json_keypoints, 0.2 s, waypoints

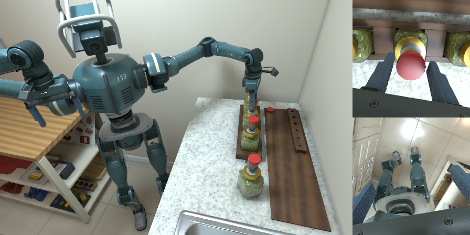R 321 -147 396, 0 0 -100, 0 -100 0, 110. L 254 613 197, 8 9 -99, 73 -68 0, 48. Base. Camera 937 92 761, -77 16 -61, 29 95 -11
{"right": {"points": [320.7, -146.8, 515.8, 320.6, -81.9, 395.8, 320.7, -211.9, 395.8]}, "left": {"points": [244.6, 602.4, 316.6, 279.3, 589.6, 197.5, 229.7, 636.1, 197.5]}, "base": [0.0, 0.0, 0.000]}

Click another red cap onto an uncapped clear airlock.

{"right": {"points": [320.6, -146.9, 515.6, 320.6, -81.9, 395.6, 320.6, -211.9, 395.6]}, "left": {"points": [244.6, 602.4, 316.6, 281.4, 587.7, 197.4, 227.4, 638.3, 197.5]}, "base": [0.1, -0.1, 0.000]}
